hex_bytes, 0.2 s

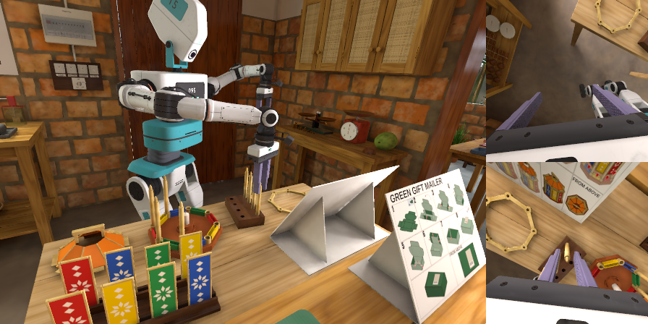R 84 389 786, -1 100 0, -61 0 -79, 34. L 124 238 1358, 0 100 0, -44 0 -90, 128. Base. Camera 538, 2 35 94, 100 -6 0

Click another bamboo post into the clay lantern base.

80280188A800800800BB1800800800800800800000800800800
